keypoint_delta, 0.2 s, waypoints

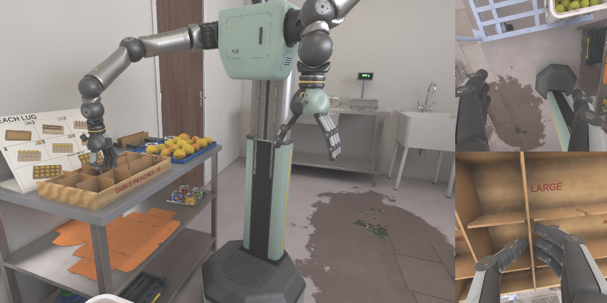R -479 352 976, 3 99 11, 35 -11 93, 13, tips 0 -16 145, 23 14 147, 0 15 146, -23 14 146. L 200 166 643, 0 100 0, -81 0 58, 126, tips 0 76 145, 23 -74 147, 0 -74 147, -23 -74 147. Base. Camera 421, 1 27 96, 100 -2 0

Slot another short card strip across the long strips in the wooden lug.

R500482501t500499500i500500500m500500500r500500500 L500500500 B500500500
